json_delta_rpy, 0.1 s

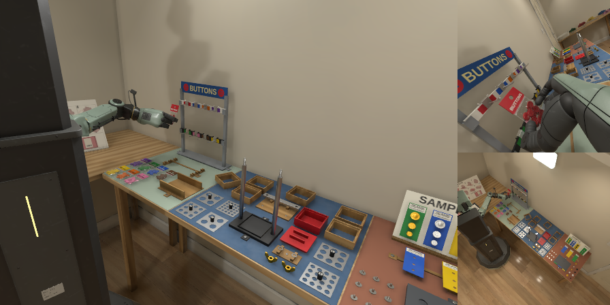R 317 -606 231, 21 -91 -36, -97 -23 0, 24, tips 22 27 129, 22 86 130, 8 54 76, -14 51 68. Base. Camera -827 -32 552, 72 -60 -36, -63 -78 4

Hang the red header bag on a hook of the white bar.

{"arm": {"position": {"x": 1.7, "y": -5.9, "z": 6.1}, "rotation": {"roll": -0.2, "pitch": 0.3, "yaw": 0.3}, "grip": 0.08}}
